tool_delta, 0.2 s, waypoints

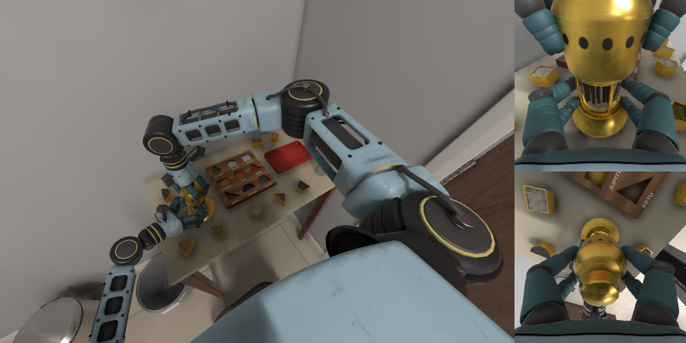R -205 460 295, 0 100 -1, 86 0 -51, 53, tips 19 -34 130, 19 34 131, -19 34 131, -19 -34 131. L -209 539 291, 57 27 77, 81 0 -59, 44, tips 18 30 130, 19 -30 130, -19 -38 131, -19 38 131. Base. Head -33 50. Camera 587, 0 77 63, 100 0 0

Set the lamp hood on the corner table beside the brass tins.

R500501495500500454485t499528492i501457483m501458483r501542483 L500501500500501500486t500481495i498535485m498543485r498456483 B500500500
